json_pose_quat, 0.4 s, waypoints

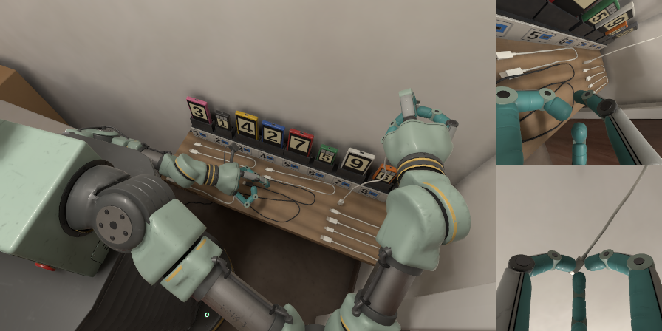R 360 -612 1274, 97 1 -25, -3 100 -7, 15, tips 0 -14 132, 15 8 132, -14 8 133. L 307 -354 903, 27 -87 -41, 13 -38 91, 10, tips 0 -1 147, 16 -9 109, -17 -10 108. Base. Camera -49 -455 1705, 44 18 -88, 30 -95 -5
{"right": {"position": [0.360, -0.612, 1.274], "rotation": [0.612, -0.033, 0.790, -0.020], "gripper": 0.015, "thumb": [0.000, -0.014, 0.132], "index": [0.015, 0.008, 0.132], "middle": [-0.014, 0.008, 0.133]}, "left": {"position": [0.307, -0.354, 0.903], "rotation": [0.540, 0.828, 0.131, 0.076], "gripper": 0.010, "thumb": [0.000, -0.001, 0.147], "index": [0.016, -0.009, 0.109], "middle": [-0.017, -0.010, 0.108]}, "base": [0.000, 0.000, 0.000]}

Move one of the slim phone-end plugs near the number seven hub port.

{"right": {"position": [0.351, -0.635, 1.210], "rotation": [0.487, -0.162, 0.843, -0.158], "gripper": 0.000, "thumb": [0.000, -0.010, 0.130], "index": [0.010, 0.005, 0.128], "middle": [-0.009, 0.003, 0.129]}, "left": {"thumb": [0.000, 0.000, 0.146], "index": [0.016, -0.010, 0.109]}}
